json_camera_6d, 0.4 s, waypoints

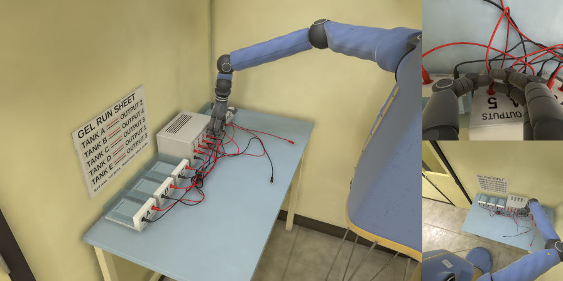R 31 -38 1740, -11 86 50, -41 42 -81, 0, tips 0 -13 159, 15 3 159, -15 12 160. Base. Camera 1016, -2 -83 -55
{"arm": {"position": [0.031, -0.038, 1.740], "rotation": [0.904, 0.295, -0.311, -0.414, 0.417, -0.809], "gripper": 0.000, "thumb": [0.000, -0.013, 0.159], "index": [0.015, 0.003, 0.159], "middle": [-0.015, 0.012, 0.160]}, "base": [0.000, 0.000, 0.000]}

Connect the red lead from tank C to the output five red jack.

{"arm": {"position": [0.030, -0.038, 1.739], "rotation": [0.904, 0.294, -0.310, -0.413, 0.417, -0.810], "gripper": 0.016, "thumb": [0.000, -0.021, 0.160], "index": [0.015, 0.019, 0.160], "middle": [-0.015, 0.019, 0.160]}, "base": [0.000, 0.000, -0.001]}
